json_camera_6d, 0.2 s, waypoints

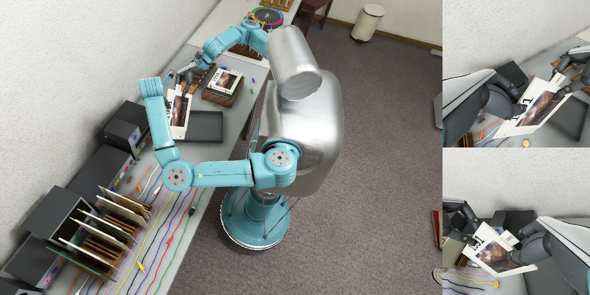R -163 -224 1082, -19 97 13, -84 -23 50, 0, tips 15 40 124, 24 55 125, 7 55 125. L -217 -164 1021, 42 29 86, 84 24 -48, 2, tips 15 -37 124, 24 -54 126, 6 -53 125. Base. Camera 1110, 5 -55 -83
{"right": {"position": [-0.163, -0.224, 1.082], "rotation": [-0.513, 0.009, -0.858, -0.837, -0.230, 0.497], "gripper": 0.000, "thumb": [0.015, 0.040, 0.124], "index": [0.024, 0.055, 0.125], "middle": [0.007, 0.055, 0.125]}, "left": {"position": [-0.217, -0.164, 1.021], "rotation": [0.346, -0.928, 0.142, 0.841, 0.240, -0.484], "gripper": 0.002, "thumb": [0.015, -0.037, 0.124], "index": [0.024, -0.054, 0.126], "middle": [0.006, -0.053, 0.125]}, "base": [0.000, 0.000, 0.000]}

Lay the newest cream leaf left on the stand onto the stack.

{"right": {"position": [-0.163, -0.225, 1.082], "rotation": [-0.513, 0.009, -0.859, -0.837, -0.230, 0.497], "gripper": 0.000, "thumb": [0.017, 0.055, 0.118], "index": [0.022, 0.048, 0.122], "middle": [0.006, 0.048, 0.121]}, "left": {"position": [-0.217, -0.164, 1.021], "rotation": [0.351, -0.926, 0.138, 0.842, 0.248, -0.479], "gripper": 0.008, "thumb": [0.015, -0.034, 0.124], "index": [0.024, -0.057, 0.125], "middle": [0.006, -0.057, 0.124]}, "base": [0.000, -0.001, 0.000]}
